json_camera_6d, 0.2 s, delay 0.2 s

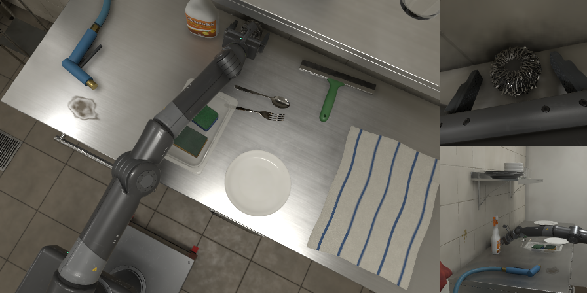R 102 -386 1110, 36 -67 65, 91 40 -10, 104. Camera 1014, 0 -23 -97
{"arm": {"position": [0.102, -0.386, 1.110], "rotation": [0.194, -0.627, -0.755, 0.911, 0.401, -0.098], "gripper": 0.104}}

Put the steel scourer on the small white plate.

{"arm": {"position": [0.102, -0.386, 1.110], "rotation": [0.195, -0.626, -0.755, 0.911, 0.401, -0.097], "gripper": 0.064}}
